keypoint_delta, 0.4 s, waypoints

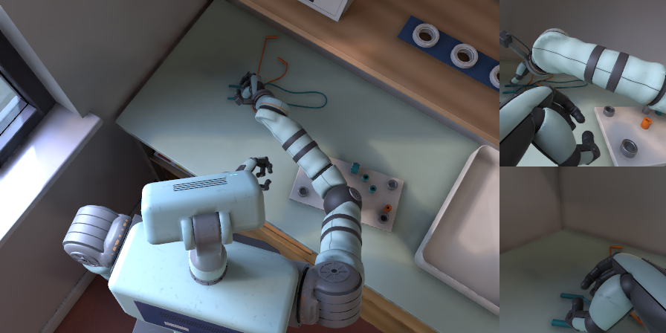R -25 1310 687, -64 73 23, 33 0 94, 7, tips 14 25 90, 15 54 92, 5 37 62. L 62 1253 402, 78 62 -11, -14 0 -99, 7, tips 14 -25 90, 15 -54 92, 5 -37 63. Base. Camera 1342, 1 95 33, 100 -1 0

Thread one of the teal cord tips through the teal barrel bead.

R499519515502499505499499497t501502499i501497498m500500499 L500500500500501496501501505i500500500m500500501
